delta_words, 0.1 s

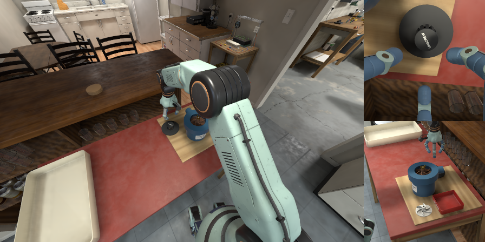R -73 558 511, -1 100 1, -99 -1 -14, 58, tips 0 -37 146, 32 19 146, -32 18 146. Base. Camera 731, 0 78 63, 100 0 0

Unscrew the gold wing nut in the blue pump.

R right 31 up 35 near 6 cw 12 open 1t500500500i500500500m500500500 B500500500
